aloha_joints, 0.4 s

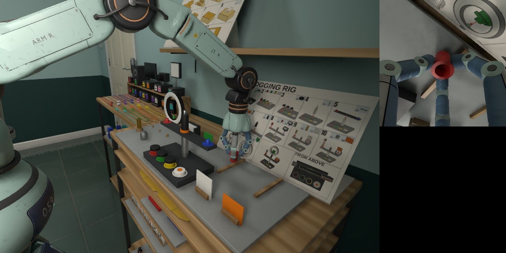R joints -2 52 66 0 55 68, 623 26 864, 1 0 -100, 42 -91 0, 22, tips 0 -20 145, 17 10 146, -16 9 146. Torso joints 279. Base. Camera 281 -512 1195, 30 89 -35, 95 -32 1
[-0.040, 0.902, 1.146, -0.007, 0.953, 1.185, 0.16, 0.000, -0.020, 0.145, 0.017, 0.010, 0.146, -0.016, 0.009, 0.146, 0.279, 0.000, 0.000, 0.000]

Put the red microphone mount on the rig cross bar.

[-0.054, 0.763, 1.301, -0.013, 0.940, 1.038, 0.05, 0.000, 0.008, 0.129, -0.017, -0.010, 0.118, 0.020, -0.011, 0.116, 0.279, 0.000, 0.000, 0.000]
